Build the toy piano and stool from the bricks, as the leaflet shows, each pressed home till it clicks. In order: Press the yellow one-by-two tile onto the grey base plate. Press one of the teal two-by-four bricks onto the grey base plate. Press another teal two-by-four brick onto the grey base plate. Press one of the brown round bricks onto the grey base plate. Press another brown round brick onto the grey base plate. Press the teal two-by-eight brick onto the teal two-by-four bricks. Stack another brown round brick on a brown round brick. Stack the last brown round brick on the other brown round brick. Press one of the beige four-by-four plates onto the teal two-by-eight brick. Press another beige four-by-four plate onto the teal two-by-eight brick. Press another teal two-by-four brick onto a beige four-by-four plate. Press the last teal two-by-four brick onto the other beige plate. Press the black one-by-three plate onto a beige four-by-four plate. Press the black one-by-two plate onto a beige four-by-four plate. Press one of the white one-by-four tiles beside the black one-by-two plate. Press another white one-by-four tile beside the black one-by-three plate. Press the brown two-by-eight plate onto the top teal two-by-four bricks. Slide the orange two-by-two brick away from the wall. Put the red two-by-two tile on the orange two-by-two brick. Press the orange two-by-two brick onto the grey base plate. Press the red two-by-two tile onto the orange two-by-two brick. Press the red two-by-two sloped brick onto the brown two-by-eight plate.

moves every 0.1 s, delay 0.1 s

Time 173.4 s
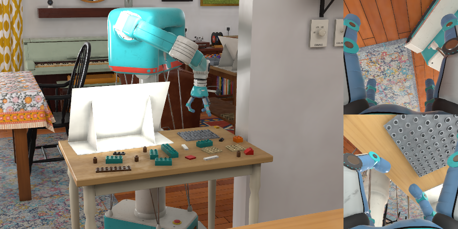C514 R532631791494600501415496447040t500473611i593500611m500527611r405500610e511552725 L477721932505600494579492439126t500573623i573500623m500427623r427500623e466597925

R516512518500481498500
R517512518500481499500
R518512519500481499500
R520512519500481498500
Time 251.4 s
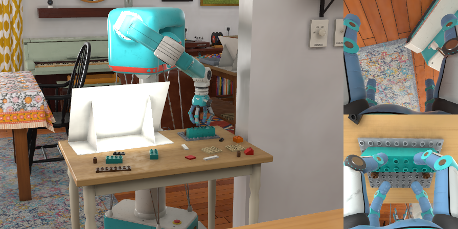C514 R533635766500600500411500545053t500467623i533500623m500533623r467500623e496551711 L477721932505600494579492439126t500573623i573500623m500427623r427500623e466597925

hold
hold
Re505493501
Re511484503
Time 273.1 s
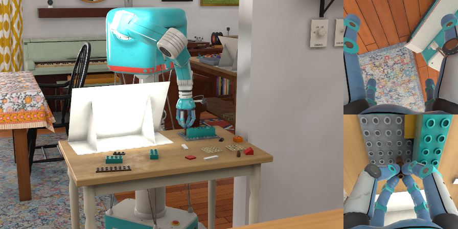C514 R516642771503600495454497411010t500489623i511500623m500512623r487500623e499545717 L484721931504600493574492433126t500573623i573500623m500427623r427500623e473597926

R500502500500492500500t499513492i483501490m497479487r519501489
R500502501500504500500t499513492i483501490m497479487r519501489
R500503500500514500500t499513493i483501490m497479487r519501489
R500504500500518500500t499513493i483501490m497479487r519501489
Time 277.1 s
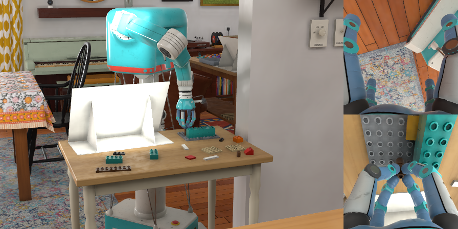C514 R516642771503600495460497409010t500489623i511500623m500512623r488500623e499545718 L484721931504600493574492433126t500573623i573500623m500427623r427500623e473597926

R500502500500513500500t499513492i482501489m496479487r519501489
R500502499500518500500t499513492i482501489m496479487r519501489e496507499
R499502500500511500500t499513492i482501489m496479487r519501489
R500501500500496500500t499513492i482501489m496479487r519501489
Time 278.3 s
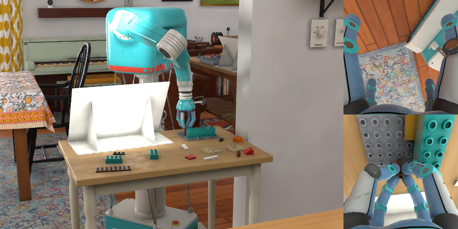C514 R516643771503600495453497412010t500489623i511500623m500512623r488500623e499546718 L484721931504600493574492433126t500573623i573500623m500427623r427500623e473597926

R499506500t499513493i483501490m496479487r519501489
R499504500t499513493i483501490m496479487r518501490
R499501500i481500489m500480488r519500489
R499499500
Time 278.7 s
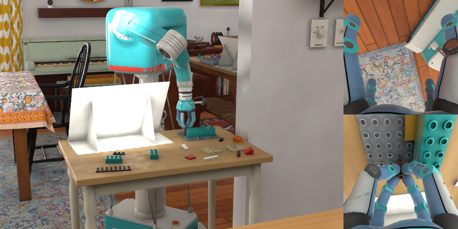C514 R516643771503600495453497412010t500489623i511500623m500512623r488500622e499547718 L484721931504600493574492433126t500573623i573500623m500427623r427500623e474597926

hold
hold
Rt500510494i485500491m500484491r515500492
Rt500504499i495500498m500494498r505500498
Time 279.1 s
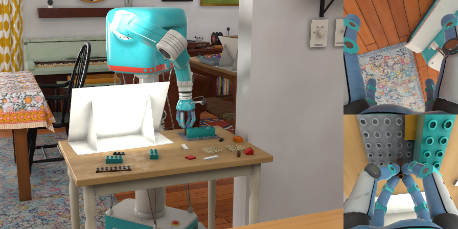C514 R516643771503600495453497412010t500489623i511500623m500512623r488500622e499547718 L484721931504600493574492433126t500573623i573500623m500427623r427500623e473597926

Rt500499500i501500500m500501500r499500500
Rt500498500i502500500m500502500r498500500
Rt500497500i503500500m500503500r497500500
Rt500497500i503500500m500503500r497500500
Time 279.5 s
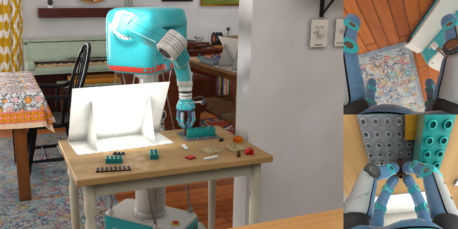C514 R516643771503600495453497412014t500487623i513500623m500514624r486500623e499547718 L484721931504600493574492433126t500573623i573500623m500427623r427500623e473597926

Rt500497500
Ri502500500r499500500
Ri502500500
Rt500499500
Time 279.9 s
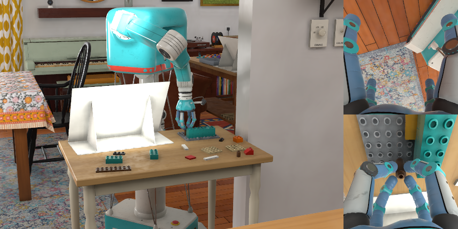C514 R516643771503600495453497412019t500484623i516500623m500517624r483500623e499547718 L484721931504600493574492433126t500573623i573500623m500427623r427500623e473597926

R500498500
R500492500
R500486500
R500481500r499500500
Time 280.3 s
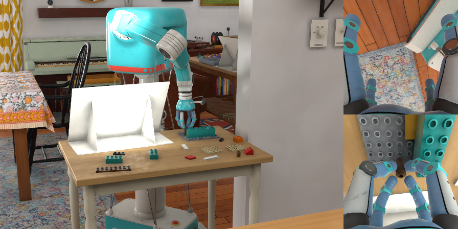C514 R516642771503600495454497411021t500483623i517500623m500517624r483500623e499546717 L484721931504600493574492433126t500573623i573500623m500427623r427500623e473597926

R500480500
R501486500
hold
hold
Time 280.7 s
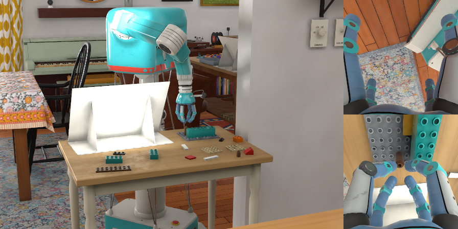C514 R516635771503600495453497412021t500483623i517500623m500517624r483500623e499541716 L484721931504600493574492433126t500573623i573500623m500427623r427500623e473597926

hold
B500500504
R499499500 B500500515
B500500532
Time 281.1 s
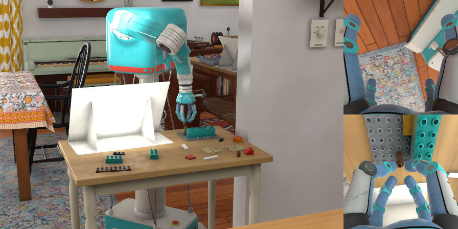C514 R516635771503600495454497412021t500483623i517500623m500517624r482500623e499541716 L484721931504600493574492433126t500573623i573500623m500427623r427500623e473597926

R500499500500499500500 L499499500 B500500549
R501499501 B500501561
B500501569
L499499500 B500502573
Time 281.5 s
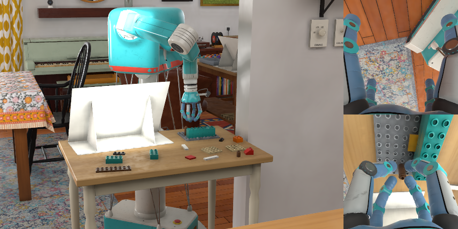C514 R524635777503600496465497406021t500483623i517500623m500517624r482500623e513541720 L473721931505600494581492442126t500573623i573500623m500427623r427500623e463597925

B500503571
B500504565
B500505554
B500506540
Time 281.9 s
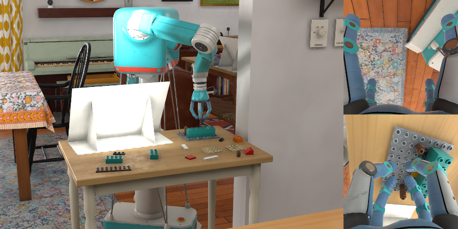C514 R535635787504600496484497401021t500483623i517500623m500517624r482500623e535541729 L455721929506600495591492459126t500573623i573500623m500427623r427500623e447597921

L501499500 B500506523
hold
R499499499
L500499500
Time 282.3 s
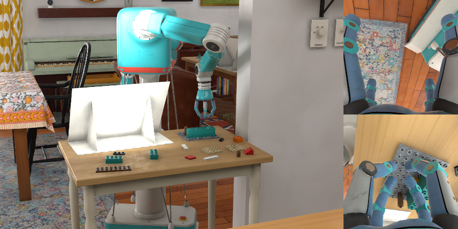C514 R540635792504600497492497400021t500483623i517500623m500517624r482500623e544541734 L449721927506600495594492466126t500573623i573500623m500427623r427500623e441597918

hold
hold
R504496486500501500500t500498500i502500500m500502499r499500500 B500500500
R508493470500502500500
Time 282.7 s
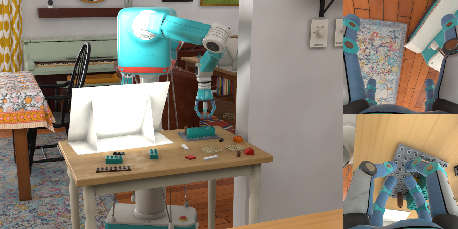C514 R539635792504600497492497400021t500483623i517500623m500517624r482500623e544541734 L449721927506600495594492466126t500573623i573500623m500427623r427500623e441597918

R512494458501503501500
R512496453501503501500m500501500
R513497451500504501500e478481468
R515499451500504501500e479482473
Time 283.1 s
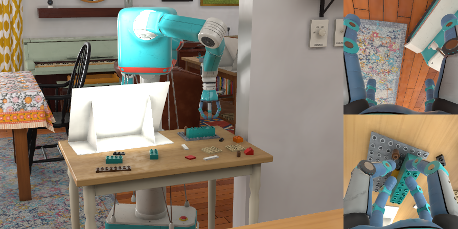C514 R544633775504600497488498401024t500481623i519500623m500519623r482500623e537534720 L450721927506600495594492466126t500573623i573500623m500427623r427500623e442597918

R515500451501503501500e478485476
R514501451501503500500e478487478
R513501450500504500500
R513502451500504501500
